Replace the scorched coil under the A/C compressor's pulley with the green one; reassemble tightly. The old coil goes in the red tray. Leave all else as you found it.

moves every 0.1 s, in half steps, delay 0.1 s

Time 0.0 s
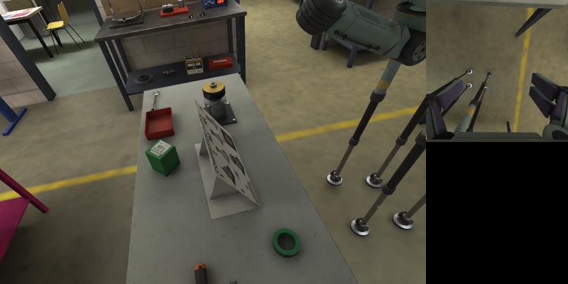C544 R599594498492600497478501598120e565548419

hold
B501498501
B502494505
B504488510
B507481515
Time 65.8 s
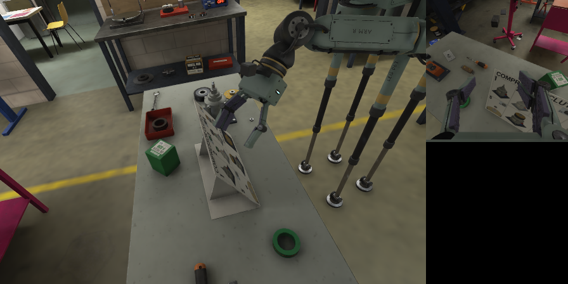C544 R504587345444567451435502576084e626560384

R567536418498484502500
R564548422498484502500
R559560425497484504500
R549572435497484504500e527536498
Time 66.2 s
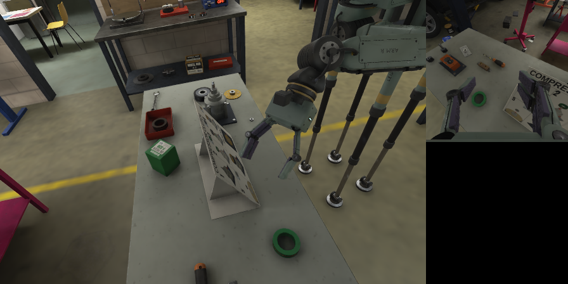C544 R518595328449565444427502568084e635566384

R546584443498482502500
R538590456498484502500
R531598463500484502500
R521602473500486502500
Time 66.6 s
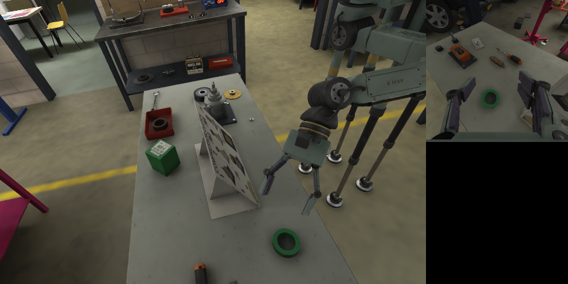C544 R528616316456563436418501558084e641579383

R515606482498488502500
R510602490498488502500e494560499
R505588495498490502500e494552501
R502568498500492502500e492540501
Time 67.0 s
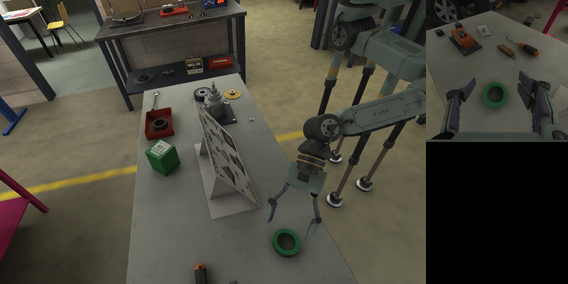C544 R530636313460562432414500551084e640589383

R502548498e494530501
R502524500500498500500
R500506500
R500500500
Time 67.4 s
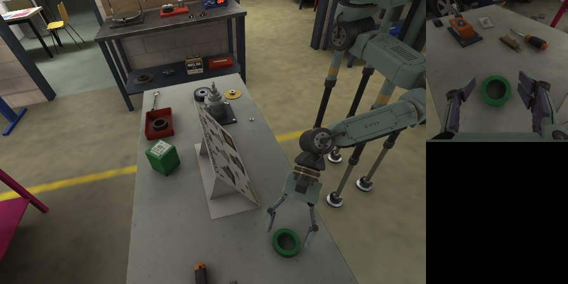C544 R530644313462562431413500549084e639596383

hold
hold
R502514500
R504530499500498500500
R504536499
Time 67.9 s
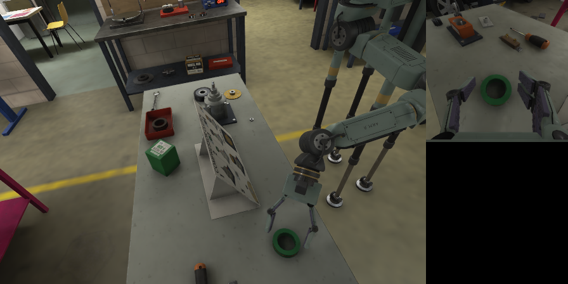C544 R531646313462562431413500548084e639596383

R500532500
R500518500
hold
hold
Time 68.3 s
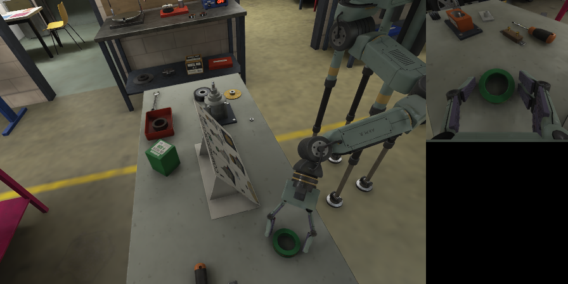C544 R531652312462562431412500548084e639600384

R500500500500500500476
hold
hold
hold
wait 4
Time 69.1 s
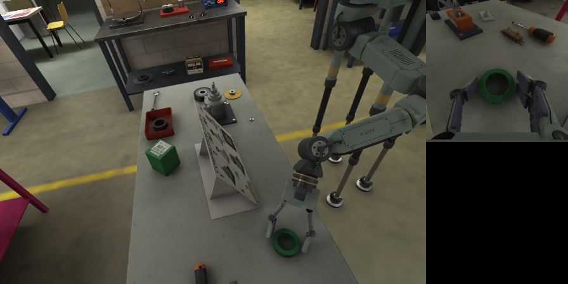C544 R531652312462562431412500548073e639601384

hold
hold
hold
hold
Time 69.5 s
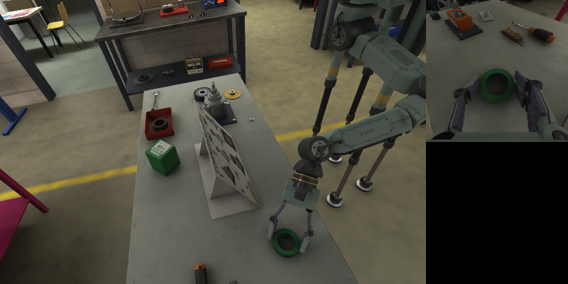C544 R531652312462562431412500548069e639601384

R500496500
R500478502500502500500
R499454504500506500500
R498426510500512500500e520450499
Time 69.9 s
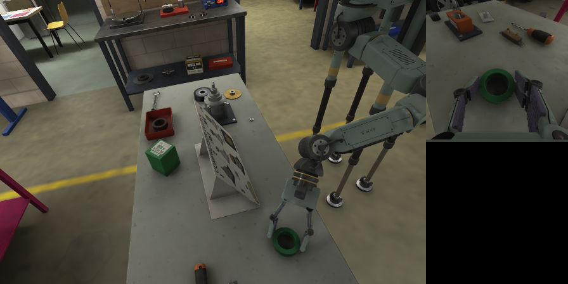C544 R531649313462562431413500549069e639600384

R496406524500516500500e524434500
R495404544498518500500e530436505
R493416564500520500500e533446508
R489428579500520500500e533454512
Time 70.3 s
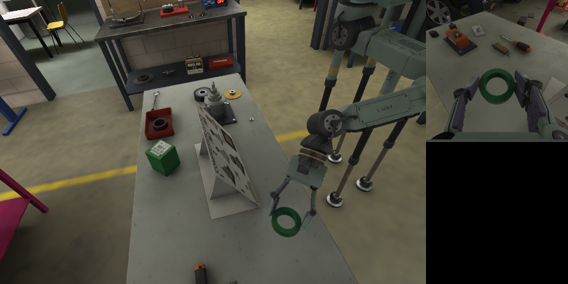C544 R530630320454562436419500559069e644588384

R489442591500520500500e527464511
R487456599500520500500e527472511
R488464595500518502500e521476510
R490482583500514500500e517490507
